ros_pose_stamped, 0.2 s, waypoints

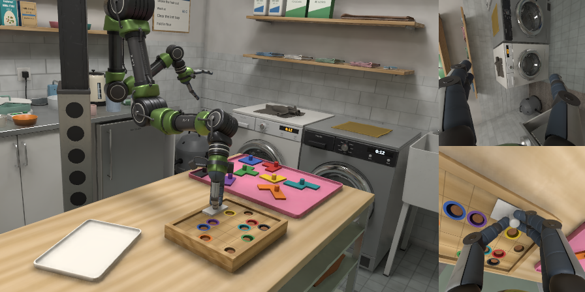R 266 -678 63, 3 5 -100, 42 90 5, 6, tips 0 -11 145, 12 11 146, -12 13 147. L 519 271 274, 88 16 -44, -44 -8 -90, 126, tips 0 75 145, 12 -74 147, -12 -74 147. Base. Camera -104 -1622 548, 35 89 -29, 94 -34 7
right_pose: {position: {x: 0.2661, y: -0.6782, z: 0.0629}, orientation: {x: 0.218, y: 0.976, z: 0.026, w: 0.011}}
right_gripper: {position: 0.0060}
right_thumb: {thumb_x: 0.0000, thumb_y: -0.0107, thumb_z: 0.1447}
right_index: {index_x: 0.0115, index_y: 0.0113, index_z: 0.1457}
right_middle: {middle_x: -0.0115, middle_y: 0.0135, middle_z: 0.1468}
left_pose: {position: {x: 0.5188, y: 0.2709, z: 0.2736}, orientation: {x: -0.652, y: 0.545, z: -0.339, w: 0.405}}
left_gripper: {position: 0.1261}
left_thumb: {thumb_x: 0.0000, thumb_y: 0.0752, thumb_z: 0.1454}
left_index: {index_x: 0.0115, index_y: -0.0741, index_z: 0.1465}
left_middle: {middle_x: -0.0115, middle_y: -0.0741, middle_z: 0.1465}
base: {forward: 0.0000, left: 0.0000, turn_left: 0.000}

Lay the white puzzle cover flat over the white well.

right_pose: {position: {x: 0.2657, y: -0.6775, z: 0.0618}, orientation: {x: 0.218, y: 0.976, z: 0.026, w: 0.011}}
right_gripper: {position: 0.0000}
right_thumb: {thumb_x: 0.0000, thumb_y: 0.0027, thumb_z: 0.1386}
right_index: {index_x: 0.0115, index_y: 0.0011, index_z: 0.1415}
right_middle: {middle_x: -0.0115, middle_y: -0.0015, middle_z: 0.1407}
left_pose: {position: {x: 0.5187, y: 0.2708, z: 0.2736}, orientation: {x: -0.652, y: 0.545, z: -0.339, w: 0.405}}
